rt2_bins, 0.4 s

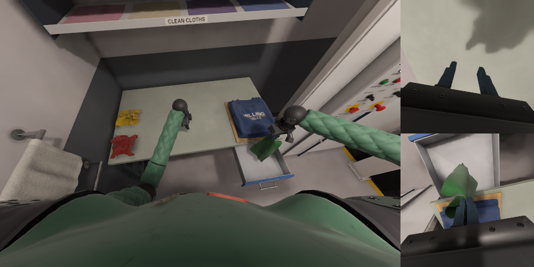R 513 -421 995, 3 1 -100, -15 99 0, 3. L 683 84 883, 8 -14 -99, 100 1 8, 45. Base. Head 0 58. Camera 129 -6 1664, 52 0 -85, 0 -100 0

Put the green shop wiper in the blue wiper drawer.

0 130 116 116 128 128 128 255 128 128 128 128 128 128 150 128 128 128 128 128
